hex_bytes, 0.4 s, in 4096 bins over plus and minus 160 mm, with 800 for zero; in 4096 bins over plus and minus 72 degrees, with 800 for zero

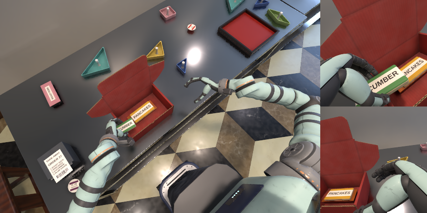R 126 637 327, -74 57 -34, -42 0 91, 69, tips 12 -2 105, 18 80 105, 3 80 105. L -163 688 190, 31 91 26, 54 5 -84, 41, tips 14 -12 105, 18 -65 105, 4 -66 105. Base. Camera 826, -1 92 38, 100 1 0

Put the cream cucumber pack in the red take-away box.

7F98047FA800800800246800800800800800800800800800BBD64A9B88407F978CAD9800800800800800800800800800800800800
